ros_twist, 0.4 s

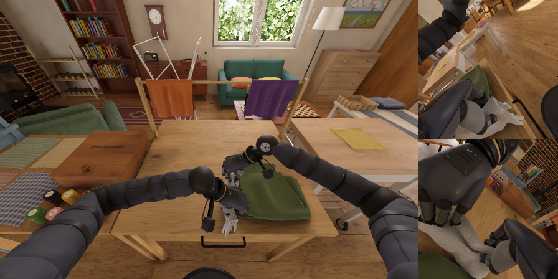R 470 -90 914, 0 3 -100, 1 100 3, 5, tips 15 27 124, 21 47 125, 3 47 125, -13 48 122, -27 49 109. L 329 -89 915, 0 -3 -100, 1 100 -3, 5, tips 15 -27 124, 21 -47 125, 3 -46 125, -13 -48 122, -28 -49 109. Base. Head 0 41. Camera 134 0 1438, 75 0 -66, 0 -100 0

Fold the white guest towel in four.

right_twist: {linear: {x: 0.018, y: 0.059, z: -0.028}, angular: {x: -0.30, y: 0.00, z: 0.00}}
right_gripper: {position: 0.000}
right_thumb: {thumb_x: 0.000, thumb_y: 0.000, thumb_z: 0.000}
right_index: {index_x: 0.000, index_y: 0.000, index_z: 0.000}
right_middle: {middle_x: 0.000, middle_y: 0.000, middle_z: 0.000}
right_ring: {ring_x: 0.000, ring_y: 0.000, ring_z: 0.000}
right_little: {little_x: 0.000, little_y: 0.000, little_z: 0.000}
left_twist: {linear: {x: 0.018, y: 0.059, z: -0.027}, angular: {x: -0.31, y: 0.00, z: 0.00}}
left_gripper: {position: 0.000}
left_thumb: {thumb_x: 0.000, thumb_y: 0.000, thumb_z: 0.000}
left_index: {index_x: 0.000, index_y: 0.000, index_z: 0.000}
left_middle: {middle_x: 0.000, middle_y: 0.000, middle_z: 0.000}
left_ring: {ring_x: 0.000, ring_y: 0.000, ring_z: 0.000}
left_little: {little_x: 0.000, little_y: 0.000, little_z: 0.000}
cmd_vel: {linear: {x: 0.000, y: 0.000}, angular: {z: 0.000}}
head: {pan: 0.00, tilt: 0.00}
